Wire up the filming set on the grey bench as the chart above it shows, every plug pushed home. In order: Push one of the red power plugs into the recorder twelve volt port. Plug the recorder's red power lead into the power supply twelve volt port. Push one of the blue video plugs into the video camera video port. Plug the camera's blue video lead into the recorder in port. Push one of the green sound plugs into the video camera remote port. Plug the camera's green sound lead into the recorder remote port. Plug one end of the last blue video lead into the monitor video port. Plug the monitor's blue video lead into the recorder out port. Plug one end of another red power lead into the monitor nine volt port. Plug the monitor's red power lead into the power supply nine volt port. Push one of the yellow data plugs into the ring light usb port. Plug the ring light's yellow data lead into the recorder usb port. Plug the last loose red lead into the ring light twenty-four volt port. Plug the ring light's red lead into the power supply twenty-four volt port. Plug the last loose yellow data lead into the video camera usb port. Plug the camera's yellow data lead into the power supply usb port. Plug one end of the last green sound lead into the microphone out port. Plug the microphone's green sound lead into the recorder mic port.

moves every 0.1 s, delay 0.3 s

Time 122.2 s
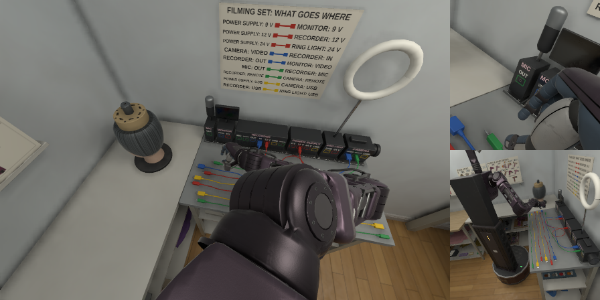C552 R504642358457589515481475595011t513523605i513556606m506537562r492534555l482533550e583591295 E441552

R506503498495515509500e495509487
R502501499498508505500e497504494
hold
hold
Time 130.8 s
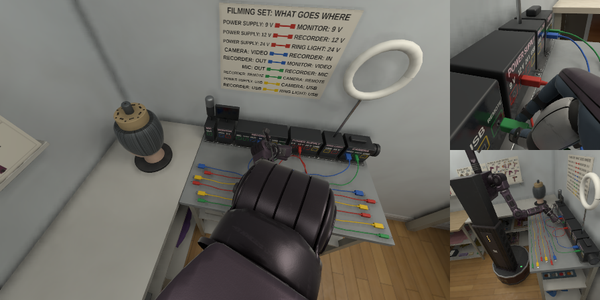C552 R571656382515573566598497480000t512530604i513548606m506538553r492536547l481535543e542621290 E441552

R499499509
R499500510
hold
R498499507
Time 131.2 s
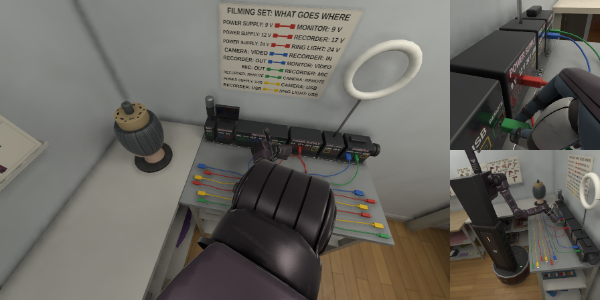C552 R571656382515573566598497480000t511530604i513548606m506538553r492536547l481535543e542621291 E441552

hold
Rt509527487
hold
R498499506
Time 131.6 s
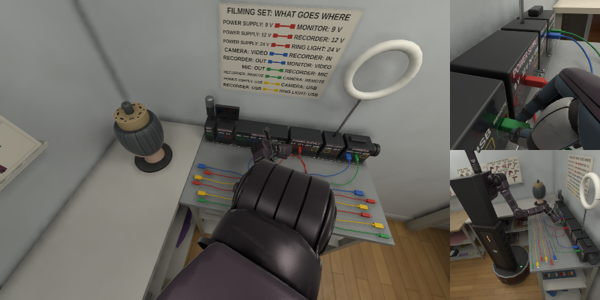C552 R571656383515573566598497480000t512530604i513548606m506538553r492536547l481535543e541620292 E441552

R499499502
R499499499t507521491i505477489
R499499499t502508498i501492498
R499498499t499499500i500501500
Rt499497500i500503500
Rt500496499i500504499
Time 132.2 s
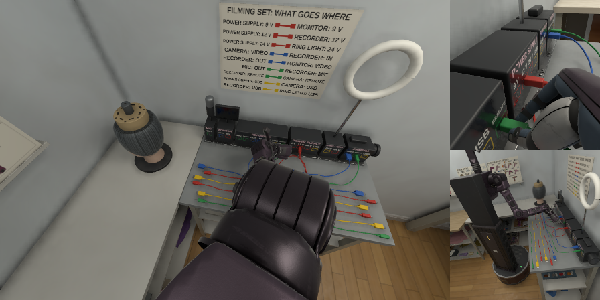C552 R571656382515573566598497481001t513530604i513548606m506538553r492536547l481535543e542621290 E441552

Rt500494500i499506499m500498503r500500501l500500501
Rt500497500m500499506r500498505l501498504
Rt501499501i500502500m500500504r500499504l500499503
Rm499500503
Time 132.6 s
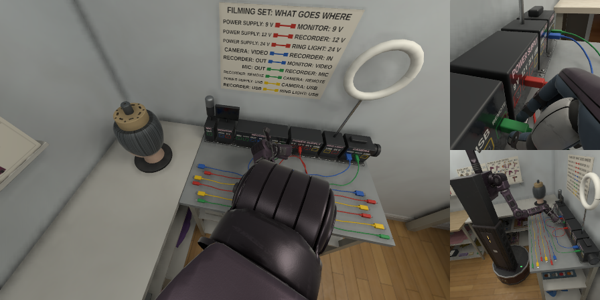C552 R571655382515573567598497481006t512526604i513552606m506538553r492536547l481535543e542621289 E441552

R499494497r500500502l501499502
R498488493i500499500m500500502l501499503
R497480485m500500502
R499476479t500495500i500505500r500500502
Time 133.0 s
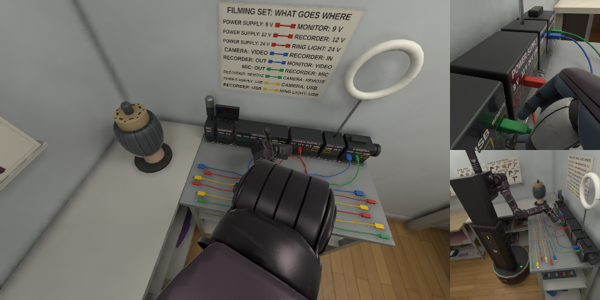C552 R571655382515573567598497481010t512524605i513556605m505536558r492535551l481534546e542621289 E441552

R512477475m500500502l500500501e514499477
R528481475m500500502r500500502e523495477
R540484477e527493479
R545487479e528491480
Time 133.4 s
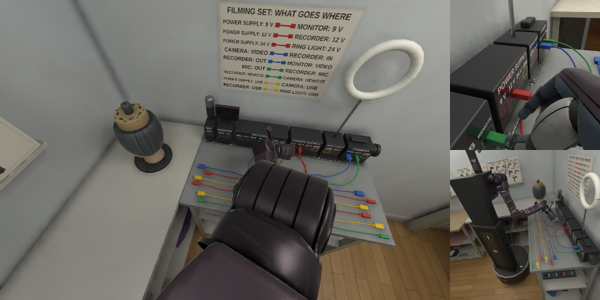C552 R571647375515573567598498481013t513522605i513558606m505536560r492534554l482532549e543622284 E441552

R546489479e528489481
R546489479e527487481
R546488479e526486482
R546488480e525484484
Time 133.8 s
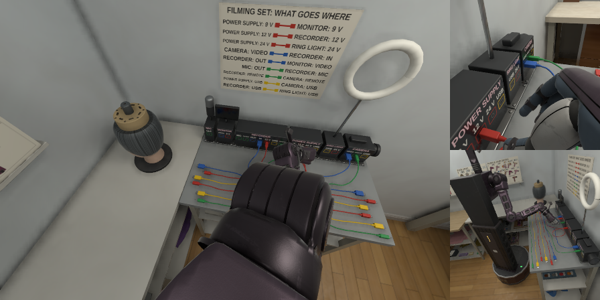C552 R588641366515573567598498481017t512519605i513560606m505536562r492534555l482532550e553619275 E441552

R547489479e525483484
R547489479e524482485
R546489479e523481486
R546488479e522479488
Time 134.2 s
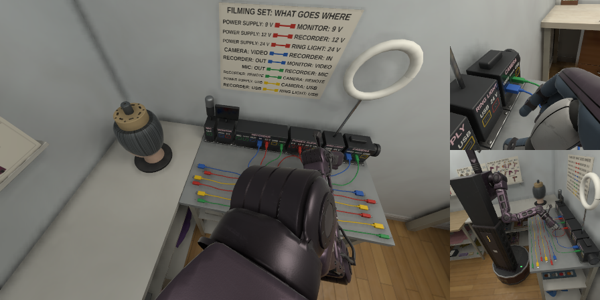C552 R608636358515573567598498481017t512519605i513560606m505536562r492534555l482532550e564613267 E441552

R546488479e521478489
R545488479
R546489479
R545489480
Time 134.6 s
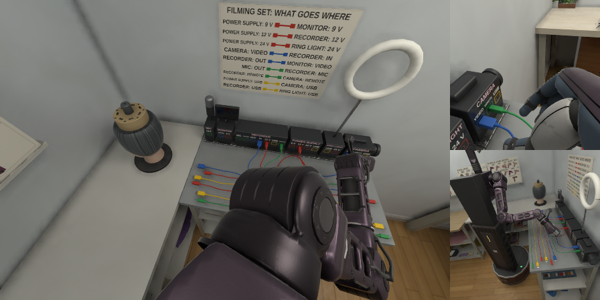C552 R629632350515573567598498481017t512519605i513560606m505536562r492534555l482532550e574605261 E441552

R537490483
R528491487e508490502
R515495492e503497504
Re500500503
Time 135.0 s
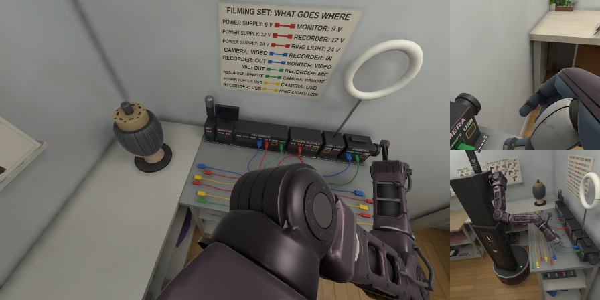C552 R648628342515573567598498481017t512519605i513560606m505536562r492534555l482532550e582596259 E441552

hold
R498499500
hold
R497499502500499500500
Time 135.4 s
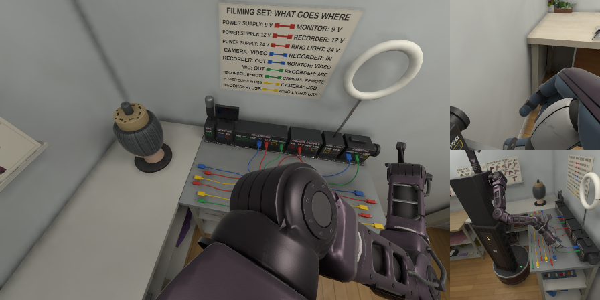C552 R654627339515573567598498481017t512519605i513560606m505536562r492534555l482532550e584593259 E441552

R491502509499497499500
R478506522498493499500
R462511536497488499500e500504512
R444514549497483499500e501503515
R426518557496479499500e499505520
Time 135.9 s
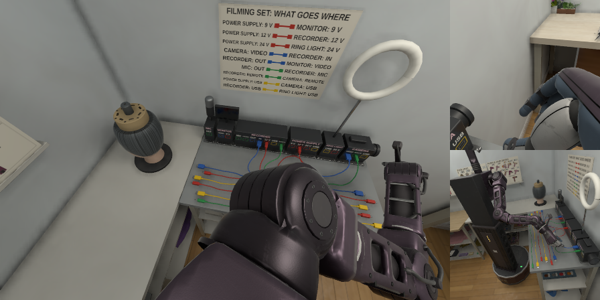C552 R653627341514573567598497483017t512519605i513560606m505536562r492534555l482532550e584594260 E441552

R409519560496475499500e498506524
R392519558497471499500e497506526
R377519550498468499500e496506528
R368517538498466499500e495505529
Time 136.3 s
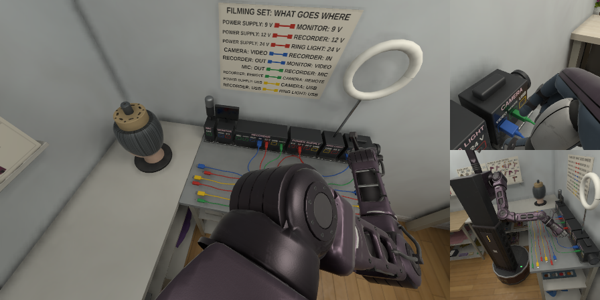C552 R625634363498577564599495510017t512519605i513560606m505536562r492534555l482532550e583596266 E441552

R362514522499465500500e494503529
R365510505499466501500e494501528
R371507489500466502500e494500527
R384504475500468502500e495500525
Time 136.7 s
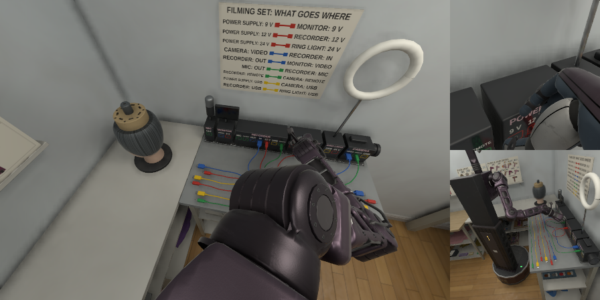C552 R580641379475579556588494548017t512519605i513560606m505536562r492534555l482532550e581599277 E441552

R399502465499471503500e496498523
R416500461499474503500e496497521
R433499461499478503500e497497517
R450499466499483503500e498497514
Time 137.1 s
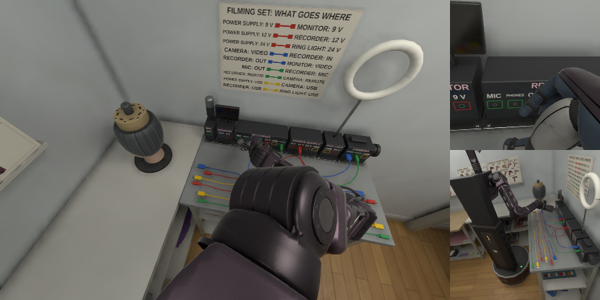C552 R527645375452579539557494582017t512519605i513560606m505536562r492534555l482532550e578600287 E441552

R467498474499488502500e499497511
R481499483499492501500e500497507
R492499493
hold
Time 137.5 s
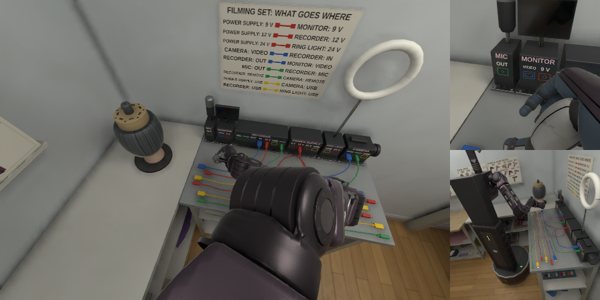C552 R496644357439577520527497596017t512519605i513560606m505536562r492534555l482532550e575600294 E441552

R499500499
hold
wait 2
R492510505500499500500
R483521511
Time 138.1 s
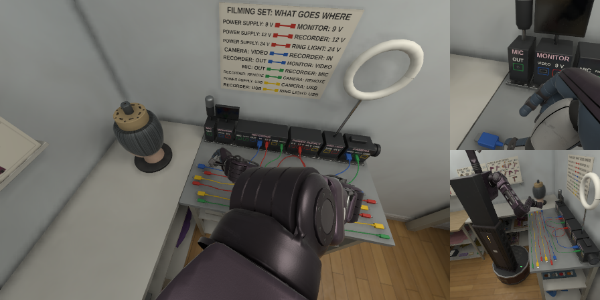C552 R493644354438577517523497597017t512519605i513560606m505536562r492534555l482532550e575600296 E441552

R476532517500499500500
R473538519500498500500
R479536514e470517508
R487531508
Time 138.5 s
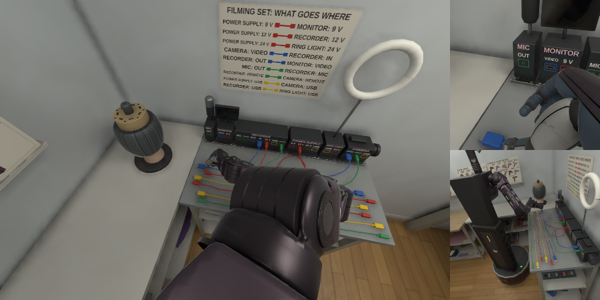C552 R489650357438576516522497598017t512519605i513560606m505536562r492534555l482532550e571603297 E441552

R494524503
R498517500t500508500i500494500
R500508499
R500503500i500494500
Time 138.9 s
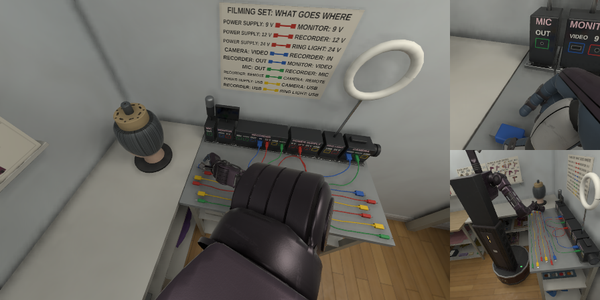C552 R481665363437576515520498598017t512519605i513560606m505536562r492534555l482532550e559610299 E441552

R500502500t499507500i500494500
Rt499504499i500497499
Rt499508497i501493498m500500499r500500499
Rt499511496i501490497m500500497r500500497l501500498
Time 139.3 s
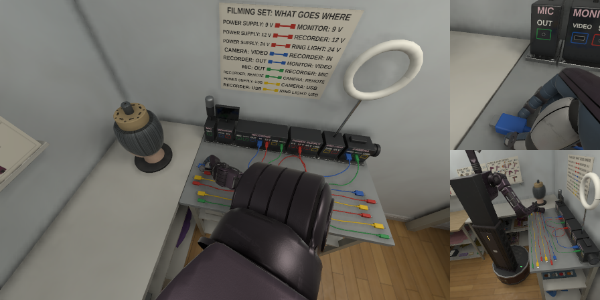C552 R481668363437576515520497598009t514524605i513555606m505536562r492534555l482532550e556612298 E441552

Ri501491497
Ri501491497m500500497
Rm500500497r500500498l501500498
Rt498511497r500500498
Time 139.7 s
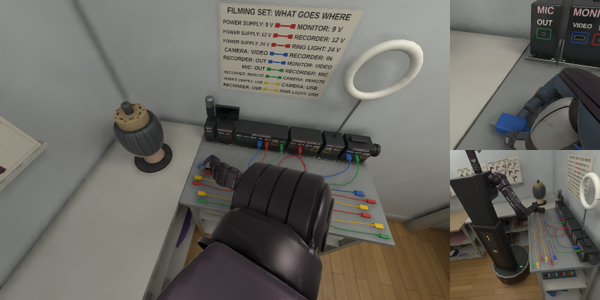C552 R481668363437576515520498598007t515526605i513554605m505536560r492534553l482532549e556612298 E441552

hold
R500496500t498513496i502488497m500500497r500500498l500500498
R500487499500501499500r500500498
R501479499500505500500t500512497i502489497r500500498
R503478498500512500500t501508498i501493498m500501499l500501499e501503492
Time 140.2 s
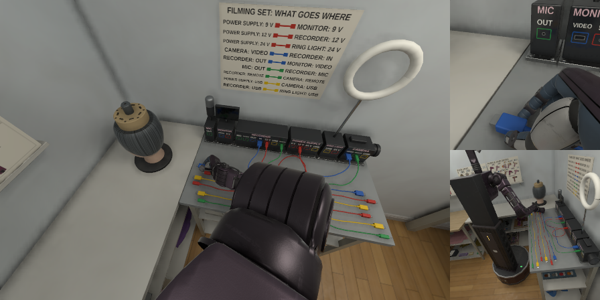C552 R481668363437576515520498598007t515526605i513554605m506536557r492534551l483532546e556613298 E441552

R505481497500517500500t502507498m500501500r499501499e494508486
R504483496500519500500t502508498i501492498l500501500e488512483
R504484497501520500500t501510497i501490497l500501500e484513483
R505485498501520500500t501511497i502489497m500500499r500501499
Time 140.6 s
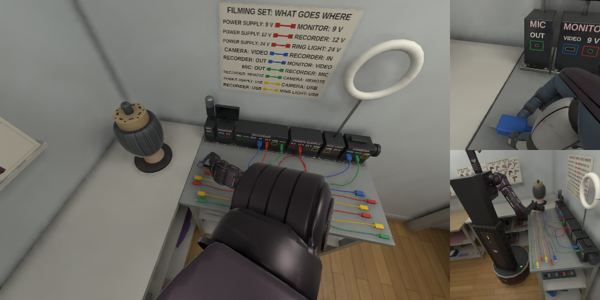C552 R482662363438577518525498597006t512526605i513554606m506536554r492534549l483533545e558612296 E441552

R505486499500520500500t501512496i502488496l500501499
R505488501500519500500t501513496i502487496
R504489503500519500500r500501499e468513485
R504491505500520499500e464512486
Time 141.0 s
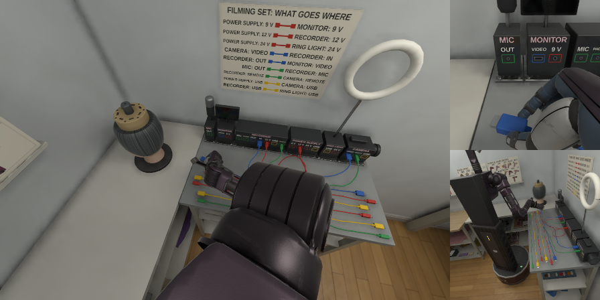C552 R485654362447576537554497584007t513526605i513554605m506537554r491535548l482534544e552617289 E441552

R505493506500520499500t501512497i501489497
R505495508500520500500t502513496i502487496e466507496
R506496510500520500500t502511497i502489497e459506494
R506497511500520499500t501512496i502488496e453504493
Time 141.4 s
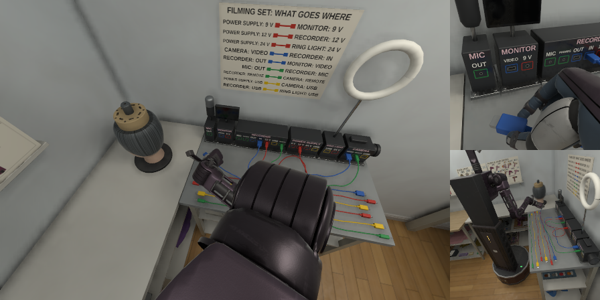C552 R487650364457576548573498569007t513526605i513554605m506537553r492536547l482535543e540622284 E441552

R506498512501520499500t501513496i502487496e451500496
R505500513501519500500e453497502
R506500515500519500500e455493508
R506501516500520499500e457490514
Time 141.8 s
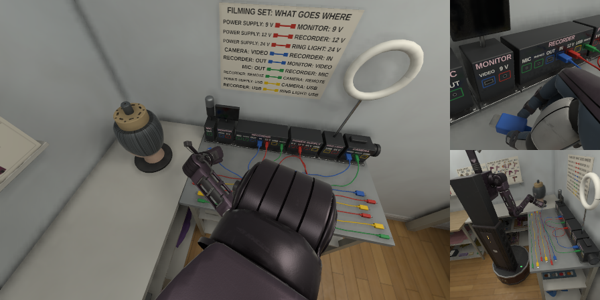C552 R491647369475577559591498541007t513526605i513554605m506537553r492536547l482535543e524624281 E441552

R506503517500520499500e462487520
R506505518500520500500e466484525
R506509520501519500500e470481530
R505515523501517499500e474477536
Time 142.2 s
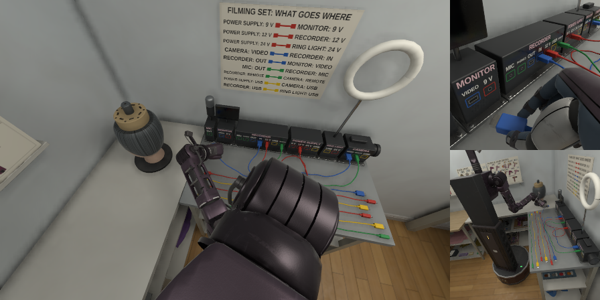C552 R494648375493577564599498514007t513526605i513554605m506537553r492536547l482535543e505622283 E441552

R504516523500513500500e481477537
R503512519500507500500e489481530
R503506512500503500500e495487520
hold
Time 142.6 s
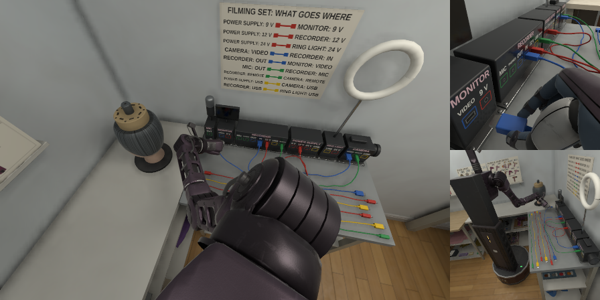C552 R498652384511576564599497487007t513526605i513554605m506537553r492536547l482535543e492614296 E441552

R500499500t502511497i501489497
Rt502507498i501493498
Rt501506498i500494498m500500501r500500501l500500501
Rm500500502r500499502
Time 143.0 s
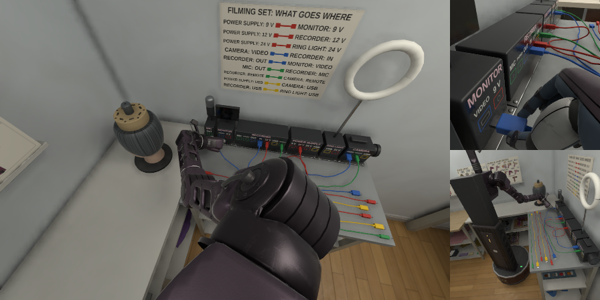C552 R499656390515576563598497480007t513526605i513554605m506537553r492536547l482535543e489608304 E441552

hold
Rt501506499m500500502l501499501
hold
hold
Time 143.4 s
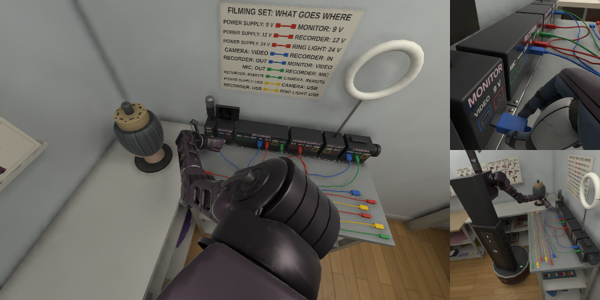C552 R498656390515576563598497480007t514526604i513555605m506537554r492536548l482535544e489608304 E441552

hold
R501500502499501502500
R502500505498501503500
R502499506e496494507
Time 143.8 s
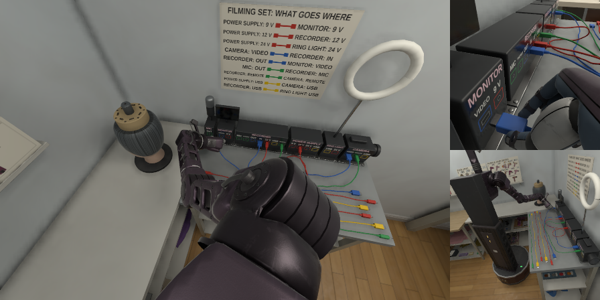C552 R498656390515576563598497480007t514526605i513555605m506537556r492535549l482534545e489608304 E441552

R501499504e495495505
R500499503e498496504
R501499503e501497505
Rt500507498i501493498
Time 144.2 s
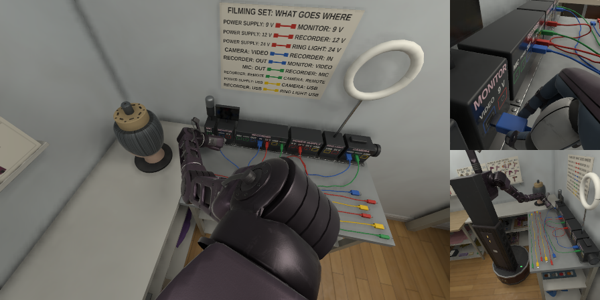C552 R499656392513578561598499479007t514526605i513555605m506537556r492535549l482534545e488607307 E441552

hold
R500499500t501507498
Rt502508498i501491498
Rt502509498i501490498m500500499r500500499l500501499
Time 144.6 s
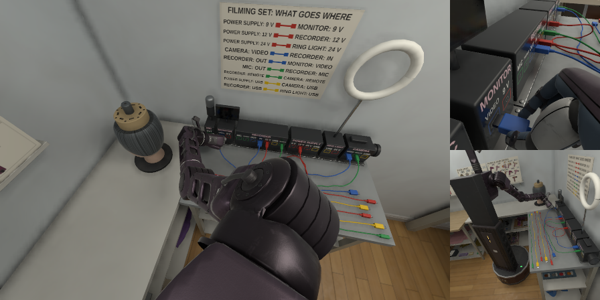C552 R499656393513578561598499480007t513526605i513555605m506537556r492535549l482534545e488606308 E441552

Rt502510497i502489497m500500498
Rt502511497i502488497r500501498
Rt502512496i502487496m500501498l500500499
hold
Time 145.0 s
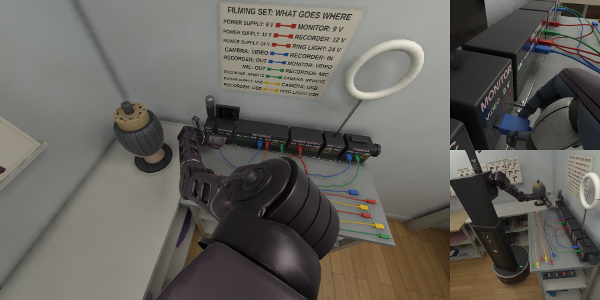C552 R499656393513578561598499480006t513527605i513554605m506537556r492535549l482534545e488606308 E441552

Ri502487496
hold
hold
R500499501t502515495i503484494
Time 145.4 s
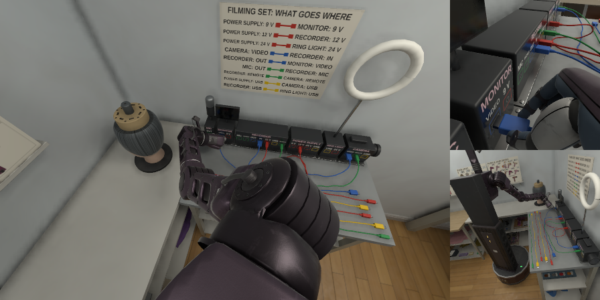C552 R499656393513578561598499480006t513527604i513554605m506538553r492536547l482535543e488606308 E441552

R500499503t503524491i505475490m500500501
R500499505t504528487i506472486
R500499505
R500499504i506471486m500500499
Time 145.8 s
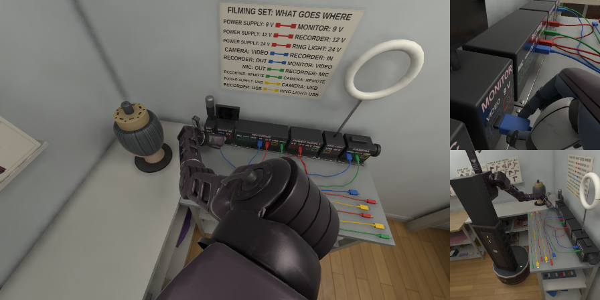C552 R499656394513578561598499479006t513527604i513554605m506538553r492536547l482535543e488605309 E441552

hold
R500500502
hold
hold
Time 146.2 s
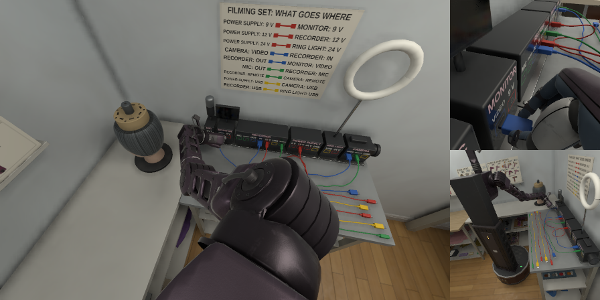C552 R499655395514578561598499479006t512528604i513554605m506538553r492536547l482535543e488604311 E441552

Rt507536479i508463478
R501500503t508538477i509462476
R501500504t508538477i509461475
R501500505
R501500505
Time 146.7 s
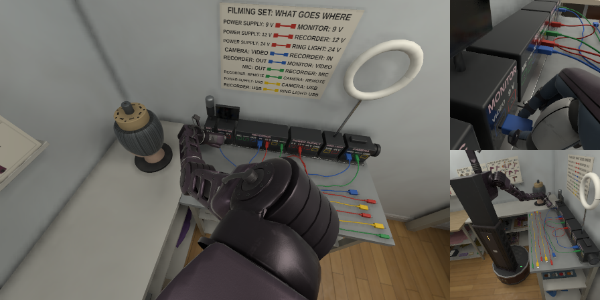C552 R499656395514578561598499479005t512528604i513554605m506538552r492536547l482535543e488604311 E441552

R500500505
R500500506t510535479i510458473
hold
R501500507t511533480
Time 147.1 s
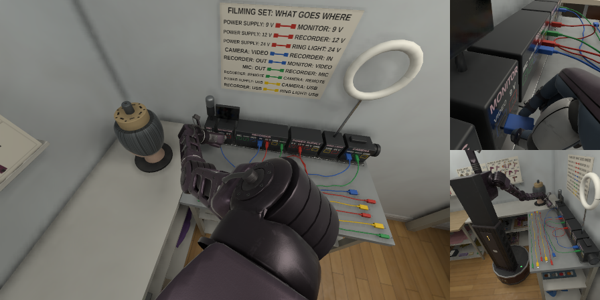C552 R499656396514578561598499479004t510530603i512556605m506538552r492536547l482535543e489604312 E441552

R501500508
R501500508
hold
hold
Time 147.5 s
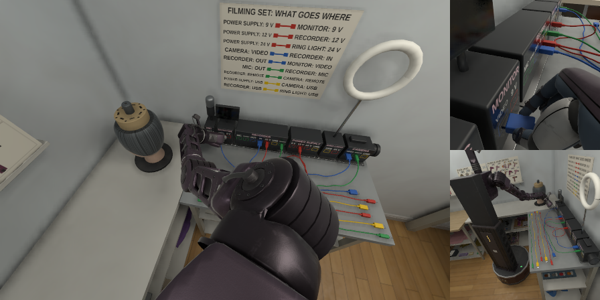C552 R499656397514578561598499479003t509532603i512557605m506538552r492536547l482535543e489603314 E441552

R501500501
R501499497t509526487i507465483
Rt503510497i502487497
Rt498500500i500502500
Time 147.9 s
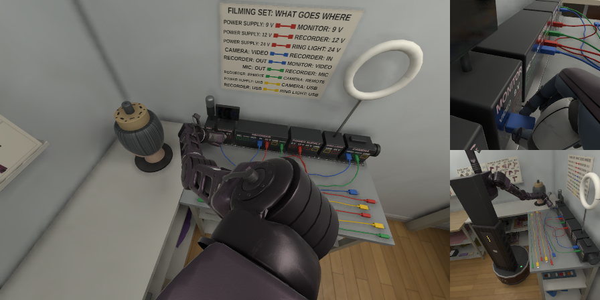C552 R499656397514578561598499479003t510532603i512557605m506538552r492536547l482535543e489602315 E441552

R501499499t499499499i500505500
Rt499498499i500505500
hold
R500499498i500499500
